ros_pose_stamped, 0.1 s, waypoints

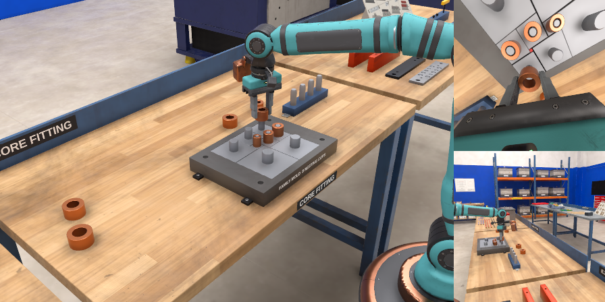R 648 176 964, 0 0 -100, 35 94 0, 40. Camera -150 1231 1619, 57 -64 -51, -75 -66 -2
pose: {position: {x: 0.6475, y: 0.1761, z: 0.9643}, orientation: {x: 0.180, y: 0.984, z: -0.001, w: 0.000}}
gripper: {position: 0.0403}

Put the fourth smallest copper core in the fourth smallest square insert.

pose: {position: {x: 0.6469, y: 0.1756, z: 0.9573}, orientation: {x: 0.180, y: 0.984, z: -0.001, w: 0.001}}
gripper: {position: 0.0303}
